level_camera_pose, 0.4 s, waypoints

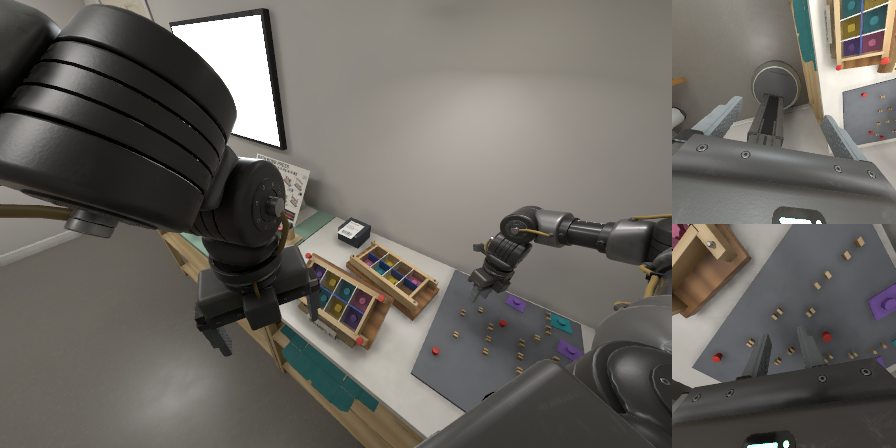R 454 614 431, 0 100 0, 95 0 32, 38. L -90 306 164, 0 100 0, 91 0 40, 110. Base. Camera 1590, 0 60 80, 100 0 0
R613653358500600500595500532038 L478576291500600500591500540110 B500500500

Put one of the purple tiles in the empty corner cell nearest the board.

R633656362500600500599500488038
